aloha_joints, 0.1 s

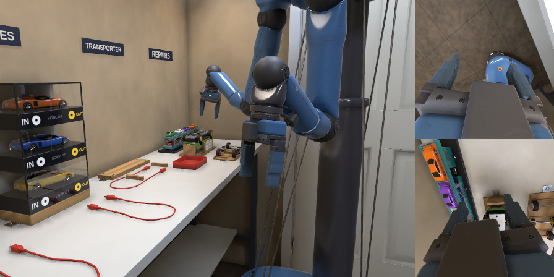R joints 62 11 113 0 -114 56, 280 -597 165, 9 -17 -98, -87 46 -16, 72. L joints 41 -9 133 0 -114 -24, 311 414 144, 14 11 -98, 29 -96 -7, 94. Torso joints 717. Base. Camera 508 1064 356, -13 -97 -19, -99 13 -1
[0.707, -0.155, 2.317, 0.001, -1.984, -0.421, 1.00, 1.090, 0.196, 1.981, 0.005, -1.984, 0.980, 0.77, 0.717, 0.000, 0.000, 0.000]

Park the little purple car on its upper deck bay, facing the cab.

[0.707, -0.155, 2.317, 0.002, -1.984, -0.421, 1.00, 1.098, 0.179, 2.001, 0.000, -1.984, 0.970, 0.85, 0.717, 0.000, 0.000, 0.000]
